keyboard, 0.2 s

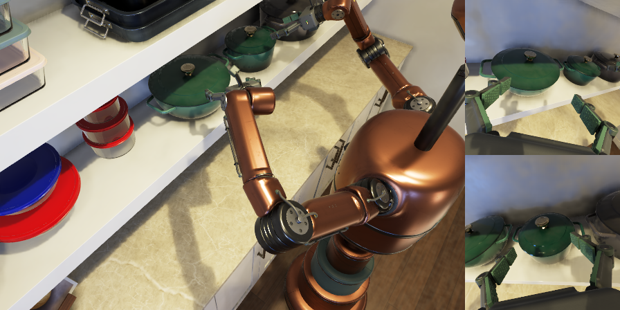R 179 733 1282, -75 53 39, 46 0 89, 126. L -32 722 891, -35 46 81, 92 0 39, 138. Camera 2357, -2 78 63, 100 2 0

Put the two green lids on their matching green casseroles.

R> d33 r2 s21 z12
